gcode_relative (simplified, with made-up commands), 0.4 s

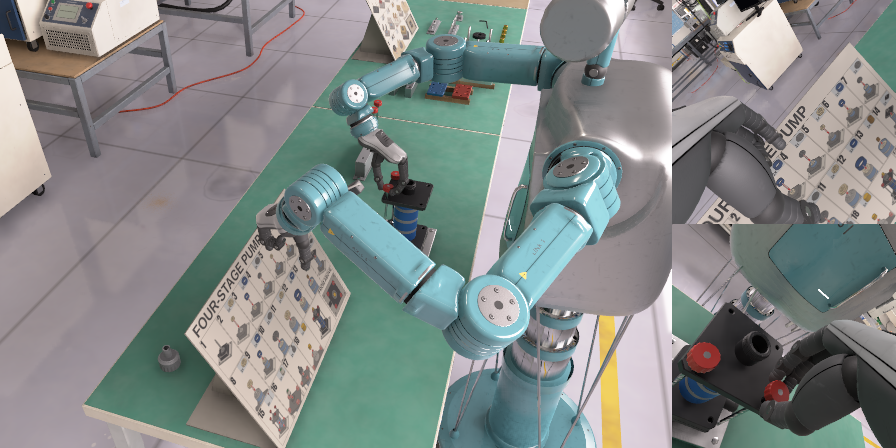R 422 -23 997, -2 12 -99, -97 23 4, 18, tips 16 31 124, 24 64 125, 7 63 125. L 506 386 1108, -5 -13 -99, -94 34 0, 44, tips 15 -6 124, 15 -87 125, 6 -44 74. Base. Camera 191 1106 1783, 24 -75 -62, -95 -30 0

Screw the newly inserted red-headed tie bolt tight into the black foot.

T1 G91 G1 X-0.9 Y2.8 Z5.4 A-5.8 B-0.8 C0.1 S2.4
T2 G91 G1 X0.0 Y0.0 Z0.0 A0.0 B0.0 C0.0 S44.0
